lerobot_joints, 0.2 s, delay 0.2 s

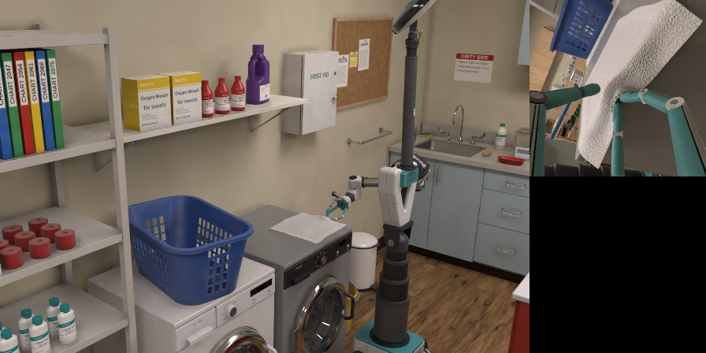R joints 34 59 -42 87 141 -72 87, 505 -181 856, -1 97 -24, 0 -24 -97, 25, tips 0 -35 200, 9 5 200, -9 5 200. Torso joints 338. Base. Camera -1053 2261 1971, 61 -74 -29, -77 -64 1
{"j1.pos": 33.6, "j2.pos": 58.9, "j3.pos": -41.6, "j4.pos": 87.1, "j5.pos": 141.2, "j6.pos": -71.8, "j7.pos": 86.6, "grip.pos": 14, "thumb_x.pos": 0.0, "thumb_y.pos": -35.0, "thumb_z.pos": 200.4, "index_x.pos": 8.9, "index_y.pos": 5.4, "index_z.pos": 199.8, "middle_x.pos": -9.1, "middle_y.pos": 5.4, "middle_z.pos": 199.7, "t1.pos": 338.5, "forward.pos": 0.0, "left.pos": 0.0, "turn_left.pos": 0.0}

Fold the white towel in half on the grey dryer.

{"j1.pos": 31.7, "j2.pos": 51.5, "j3.pos": -38.9, "j4.pos": 69.5, "j5.pos": 144.9, "j6.pos": -83.8, "j7.pos": 76.4, "grip.pos": 17, "thumb_x.pos": 0.0, "thumb_y.pos": -43.2, "thumb_z.pos": 200.4, "index_x.pos": 9.1, "index_y.pos": 5.4, "index_z.pos": 199.8, "middle_x.pos": -9.0, "middle_y.pos": 5.6, "middle_z.pos": 199.7, "t1.pos": 338.4, "forward.pos": 0.0, "left.pos": 0.1, "turn_left.pos": 0.0}
